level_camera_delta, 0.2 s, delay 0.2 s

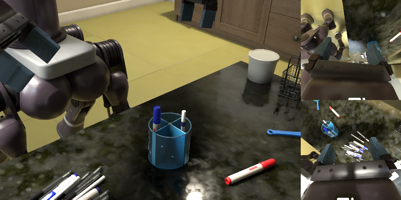R -176 227 480, 75 65 -11, -12 -2 -99, 94. L 136 320 982, -14 97 -18, 46 -10 -88, 94. Camera 544, 0 52 85, 100 -1 0

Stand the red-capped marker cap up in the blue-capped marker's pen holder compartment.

R500500500 L463499456487500519500
